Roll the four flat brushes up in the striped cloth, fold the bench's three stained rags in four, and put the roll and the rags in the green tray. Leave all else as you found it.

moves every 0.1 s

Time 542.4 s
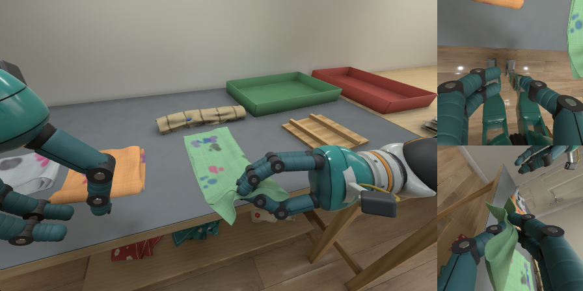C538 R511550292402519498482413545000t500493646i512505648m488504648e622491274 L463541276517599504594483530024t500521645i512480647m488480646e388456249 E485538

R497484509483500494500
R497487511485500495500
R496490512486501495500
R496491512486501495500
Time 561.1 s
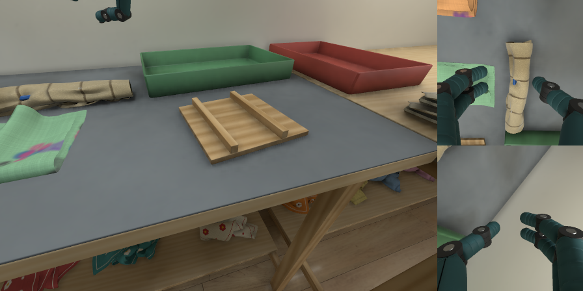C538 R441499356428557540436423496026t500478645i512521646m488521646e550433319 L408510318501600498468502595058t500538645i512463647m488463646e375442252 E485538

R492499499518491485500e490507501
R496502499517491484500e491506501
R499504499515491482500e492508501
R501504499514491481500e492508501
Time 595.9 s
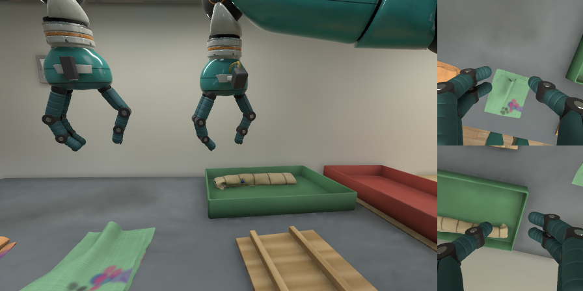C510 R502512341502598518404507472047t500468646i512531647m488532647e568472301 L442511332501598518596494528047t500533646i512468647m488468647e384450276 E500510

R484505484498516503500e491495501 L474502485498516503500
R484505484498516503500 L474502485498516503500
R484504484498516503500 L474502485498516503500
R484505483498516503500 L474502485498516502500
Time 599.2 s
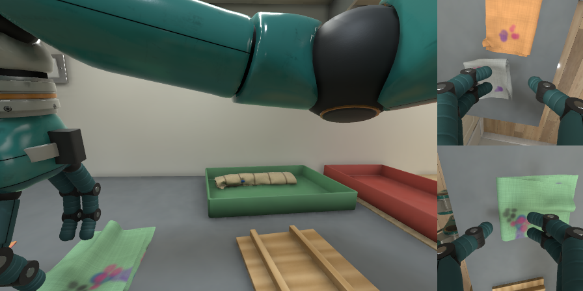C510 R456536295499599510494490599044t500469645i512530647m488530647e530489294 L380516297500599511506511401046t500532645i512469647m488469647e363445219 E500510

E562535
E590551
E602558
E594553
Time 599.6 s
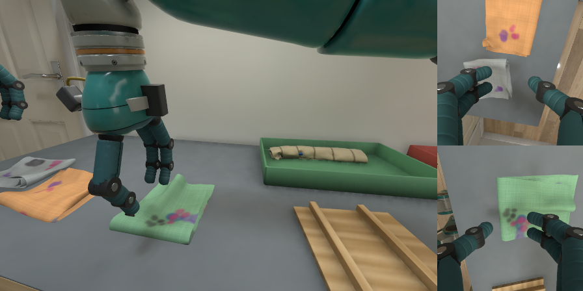C521 R479532305503599510526490596044t500469645i512530647m488530647e549485281 L408511331503599510474510404046t500532645i512469647m488469647e368441263 E519521

E566537
hold
hold
hold
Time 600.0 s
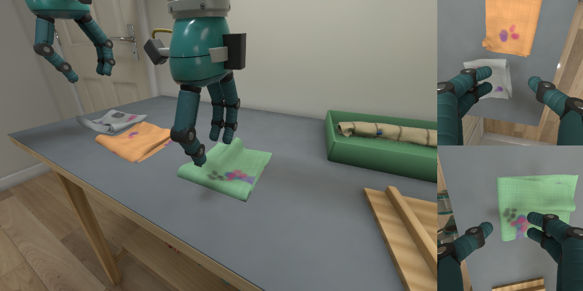C528 R497529308505599509547490588044t500469645i512530647m488530647e560482269 L434509350505599509453510412046t500532645i512469647m488469647e379438292 E532528

hold
hold
hold
R500507500t500501500i500499500m500499500
R500513500t500503500i500498500m500497500
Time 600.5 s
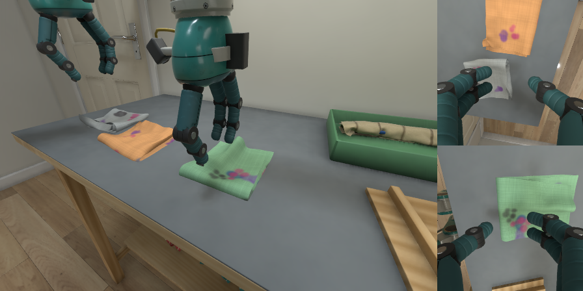C528 R498530308505599509547490587044t500469645i512530647m488530647e560483269 L434509350505599509453511413046t500532645i512469647m488469647e379438292 E532528

R500515499t500500501i500499500m500499500
R500515499t500501500
R499515499
R499515499
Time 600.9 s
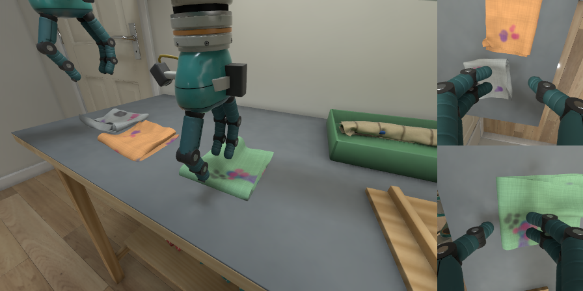C528 R498537308505599509547490587041t500470645i512528647m488529647e560486268 L434509350505599509453511413046t500532645i512469647m488469647e379438292 E532528

R500511500
R500508500
R500507500
R500507500t500499500
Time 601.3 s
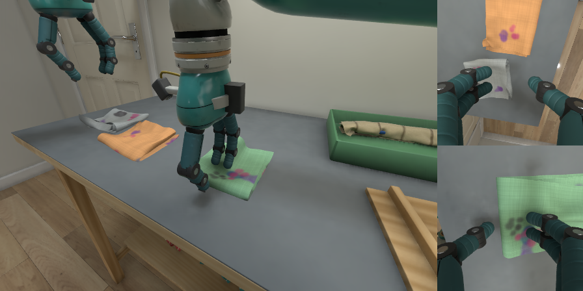C528 R498541308505599509547490587041t500470645i512528647m488529647e560488267 L434509350505599509453511413046t500532645i512469647m488469647e379438292 E532528

R500507500
R500506500
R500503500
R500501500
hold
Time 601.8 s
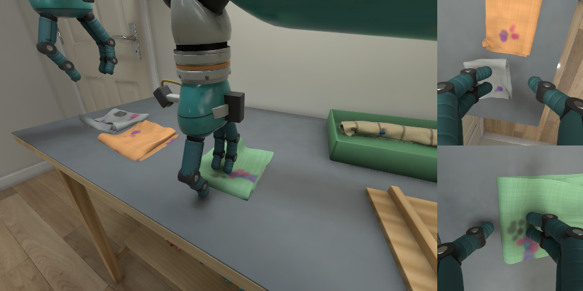C528 R498543308505599509547490588042t500470645i512528647m488529647e560490267 L434509350505599509453511413046t500532645i512469647m488469647e379438292 E532528

hold
R500501501t500501500i500498500m500498500
R501501501501500500500t500507499i500494499m500494499
R501501502502500499500t500514496i500489497m500489497
Rt500516496i500488497m500488497
R501501501501501499500t500517494i500486496m500486496
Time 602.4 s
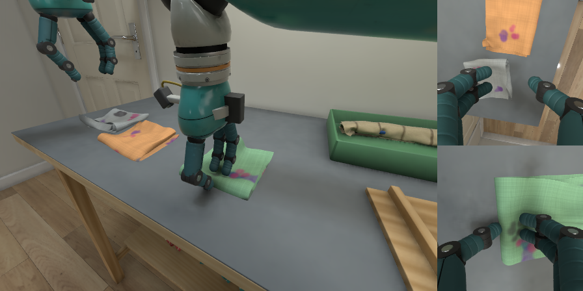C528 R498543308506599511547488587018t500483642i512518644m488518644e560490266 L434509350505599509453510413046t500532645i512469647m488469647e379438292 E532528

R501501501502501499500t500515495i500487497m500487496
R501500501502500499500t500512496i500489497m500488497
R501500501502500499500t500508498i500492498m500491498e501495501
R501500501502500499500t500508499i500493499m500492499
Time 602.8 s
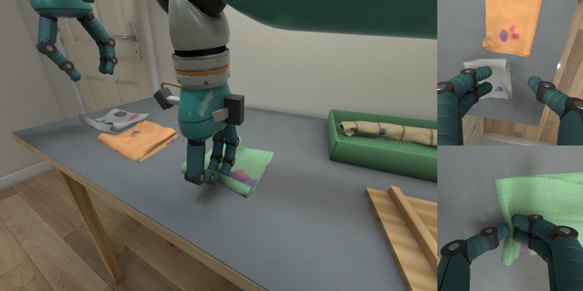C528 R498544309508599514548484587001t500491640i512509642m488510643e560489267 L434509350505599509453511413046t500532645i512469647m488469647e379438292 E532528

R500500502502500499500t500508498i500493499m500492498
R500501501502500499500t500510496i500492498m500491497
R501501501502500499500t500511495i500491497m500489496
R501501501502500499500t500512495i500490496
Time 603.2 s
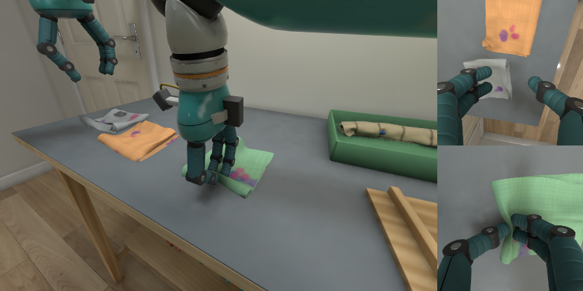C528 R499544309509598517547481586001t500491641i512509644m488510644e560488267 L434509350505599509453510413046t500532645i512469647m488469647e379438292 E532528

Rm500489496
R500500500501500499500
R500501500501500499500t500513494i500490496m500488495
R500501500501500499500
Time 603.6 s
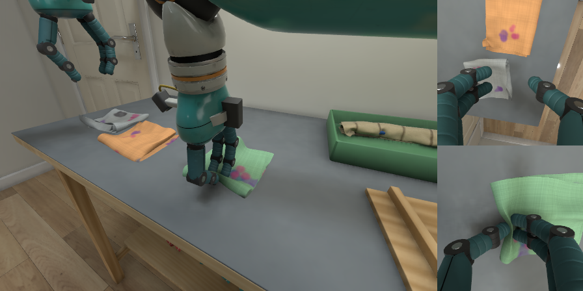C528 R499544309510598518547479586000t500492642i512508644m488510645e560488267 L434509350505599509453511413046t500532645i512469647m488469647e379438292 E532528

R500501500501500500500
R500500500501500500500i500489496m500487495
hold
hold
Rt500514493
Ri500489495
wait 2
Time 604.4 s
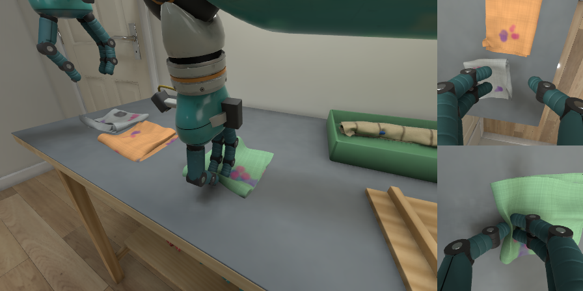C528 R499544309511598519547478585000t500491642i512508645m488510645e560488267 L434509350505599509453511413046t500532645i512469647m488469647e379438292 E532528

R500497501
R501493502499500501500
R501491502498500501500
R502491502m500487494
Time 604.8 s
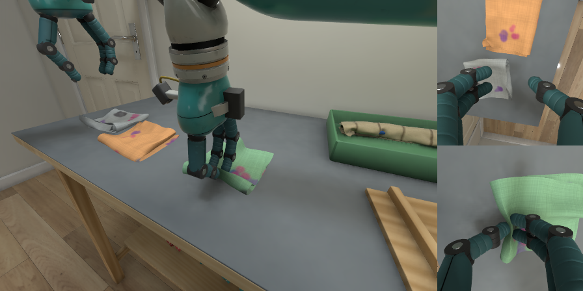C528 R499541310510598517547480586000t500492642i512508645m488510645e560487267 L434509350505599509453510413046t500532645i512469647m488469647e379438292 E532528

R501490502499499501500
R501490502498500501500
R502491502
R502491503498500501500
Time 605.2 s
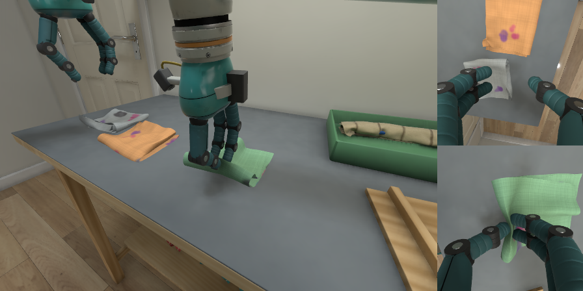C528 R499537311508598515547482586000t500492642i512508645m488510645e561485268 L434509350505599509453511413046t500532645i512469647m488469647e379438292 E532528

R501491503
R501491502498500501500
R502489504498500501500
R504487506498500501500
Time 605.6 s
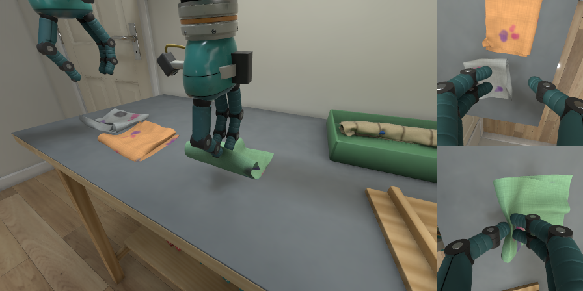C528 R500532312507599512547486587000t500491642i512508645m488510645e561483268 L434509350505599509453511413046t500532645i512469647m488469647e379438292 E532528

R505487507498500501500
R504486507498500501500
R504486506497500501500
R504486506497500501500
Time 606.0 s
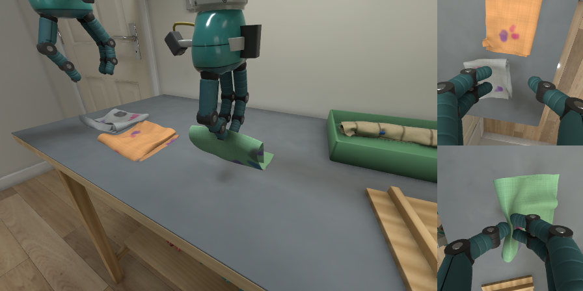C528 R502526315505600508548490587000t500491642i512508645m488510645e561480269 L434509350505599509453511413046t500532645i512469647m488469647e379438292 E532528

R504487507498500501500
R504487507498500501500
R504486507498500501500
R504486507498500501500
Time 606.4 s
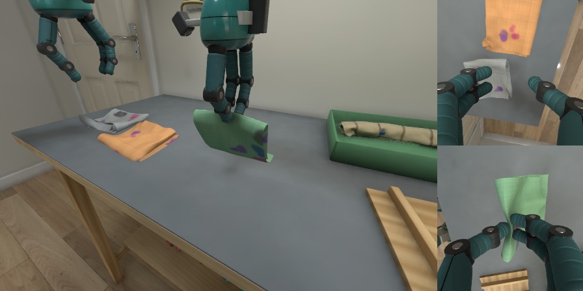C528 R504520318503600505548494588000t500491642i512508645m488510645e560476270 L434509350505599509453511413046t500532645i512469647m488469647e379438292 E532528

R505488508498499501500
R506489509
R507490509499498501500
R507489509
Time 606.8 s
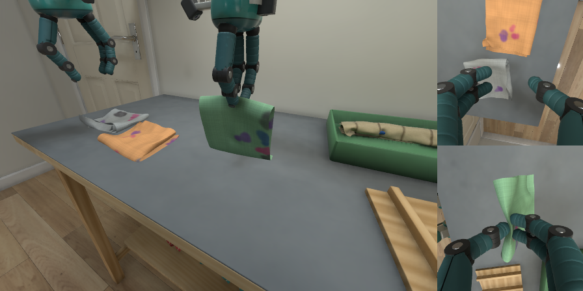C528 R507515322501600503546497589000t500491642i512508645m488509645e560472271 L434509350505599509453511413046t500532645i512469647m488469647e379438292 E532528

R507489509499498500500
R506490509499498500500
R506490509499498500500
R507489510499498500500
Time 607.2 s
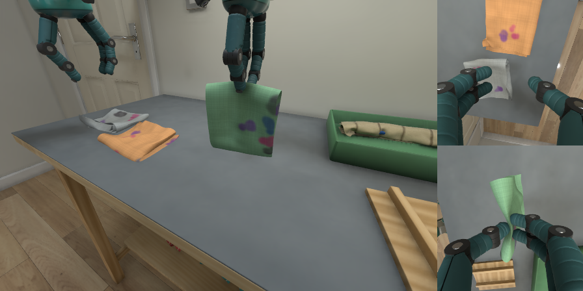C528 R510511326501600501543498590000t500491642i512508645m488509645e559468271 L434509350505599509453511413046t500532645i512469647m488469647e379438292 E532528

R507489510499498501500
R507489509
R507490509500498500500
R506490509499498500500
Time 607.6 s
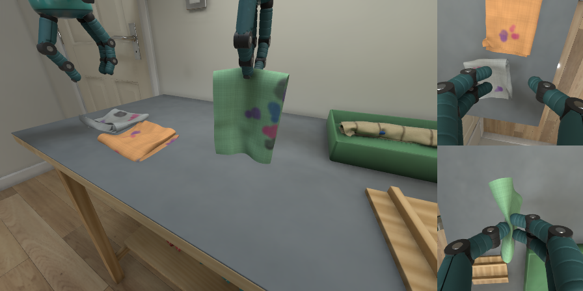C528 R513506330500600500541500591000t500491642i512508645m488509645e557464272 L434509350505599509453510413046t500532645i512469647m488469647e379438292 E532528

R503494505
hold
R500500500
hold
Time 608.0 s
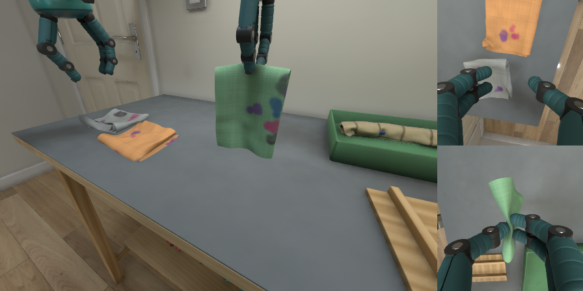C528 R513505331500600499540500592000t500491643i512508645m488509645e556463272 L434509350505599509453510413046t500532645i512469647m488469647e379438292 E532528

hold
hold
hold
hold
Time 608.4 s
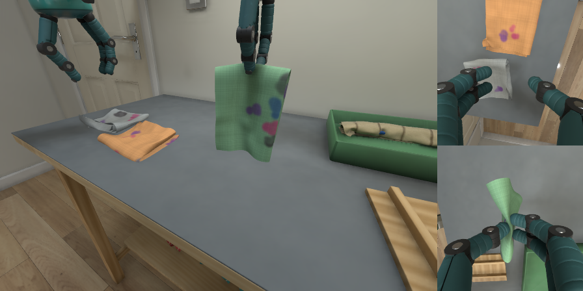C528 R513505331500600500540500592000t500491643i512508645m488509645e556463272 L434509350505599509453511413046t500532645i512469647m488469647e379438292 E532528

hold
hold
hold
hold
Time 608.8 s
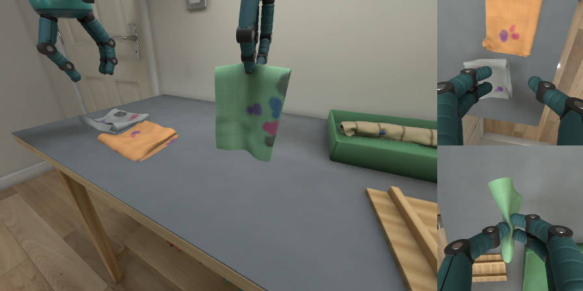C528 R513505331500600500540500592000t500491643i512508645m488509645e556463272 L434509350505599509453511413046t500532645i512469647m488469647e379438292 E532528

hold
hold
hold
hold
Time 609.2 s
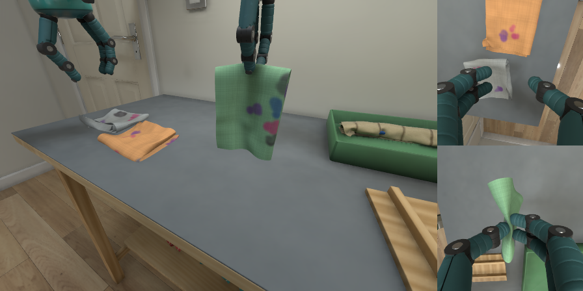C528 R513505331500600500540500591000t500491643i512508645m488509645e556463272 L434509350505599509453511413046t500532645i512469647m488469647e379438292 E532528

hold
hold
hold
hold
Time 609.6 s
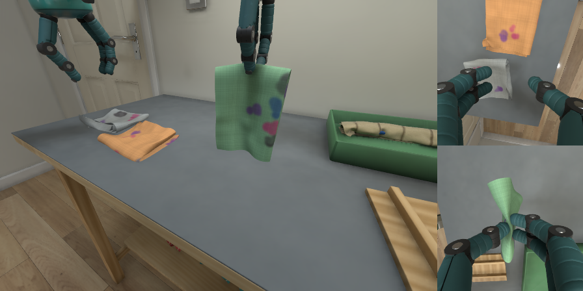C528 R513505331500600500540500591000t500491643i512508645m488509645e556463272 L434509350505599509453511413046t500532645i512469647m488469647e379438292 E532528

hold
hold
hold
hold
